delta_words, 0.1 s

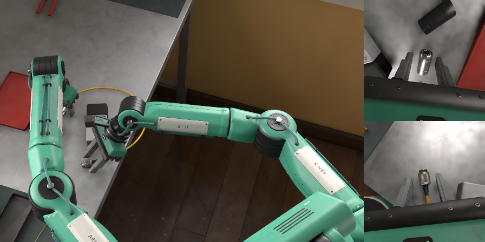R -201 1328 780, -57 79 -25, -40 0 92, 42. L -298 1329 958, 5 99 10, -92 0 40, 42. Camera 1345, 3 82 57, 100 -4 0

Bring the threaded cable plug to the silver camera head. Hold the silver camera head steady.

R right 0 close 3 L left 1 down 1 away 1 tipaway 0 close 3
